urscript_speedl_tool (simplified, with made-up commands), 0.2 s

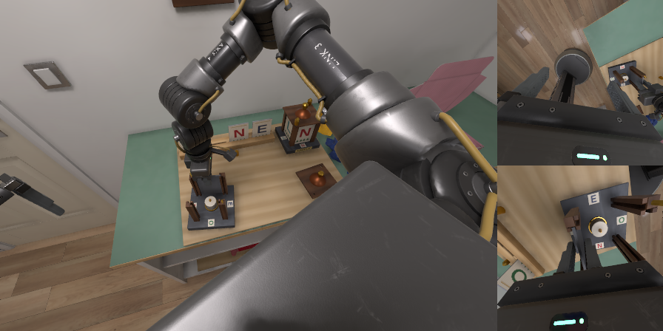R -129 530 341, 1 100 -1, 7 -1 -100, 20. L -340 297 80, 0 100 0, 45 0 89, 110. Base. Head -36 53. Camera 658, 0 80 60, 100 0 0

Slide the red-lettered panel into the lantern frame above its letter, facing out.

right: speedl(in_tool([0.005, -0.004, -0.122, 0.00, 0.00, 0.00]), a=5)
right: rq_move(210)
left: speedl(in_tool([0.000, 0.000, 0.000, 0.00, 0.00, 0.00]), a=5)
left: rq_move(0)
set_base([0.000, 0.000, 0.00])
set_head([0.00, 0.00])
